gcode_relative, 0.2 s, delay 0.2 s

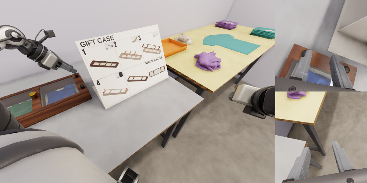R 499 -144 142, 75 0 -66, 0 -100 0, 42. L 337 535 129, 56 -15 -82, -26 -97 0, 35. Base. Head 30 45. Camera 110 41 419, 61 35 -71, 50 -87 0

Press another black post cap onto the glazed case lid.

T2 G91 G1 X19.1 Y21.4 Z0.3 A-0.2 B-0.9 C1.6 S35.5
